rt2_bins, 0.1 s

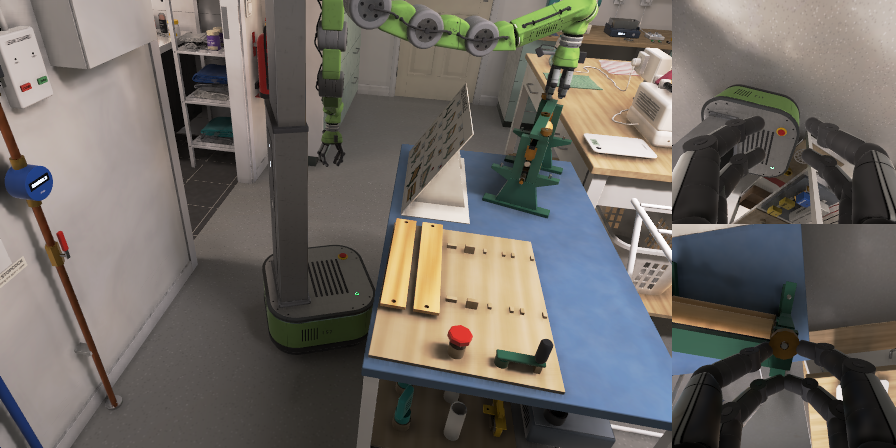R 709 -244 1111, 0 0 -100, 49 87 -1, 21, tips 18 -18 146, 18 19 146, -18 5 142, -18 -5 141. L 135 388 604, -6 -20 -98, 98 19 -10, 40, tips 18 28 147, 18 -27 147, -18 -27 147, -18 27 147. Base. Camera -295 -1485 1574, 20 80 -56, 97 -22 3

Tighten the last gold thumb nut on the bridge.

0 127 127 128 129 128 112 243 128 128 128 128 129 129 128 129 128 128 127 128 128 128 128 128 128 128 174 128 128 128 128 128 128 128 128 128 128 128 128 128 128 128
